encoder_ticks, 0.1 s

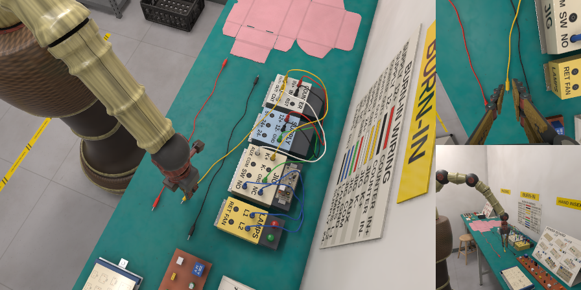R joints 36 45 40 61 -4 33 85, 558 -393 68, -2 -4 -100, 89 -46 0, 19. Torso joints 401. Base. Camera 711 -588 895, -8 38 -92, 99 11 -5
2455,2558,2507,2739,2002,2428,3015,19,401,0,0,2048

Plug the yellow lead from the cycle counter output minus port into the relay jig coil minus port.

2458,2567,2505,2732,2010,2434,3028,19,401,0,0,2048
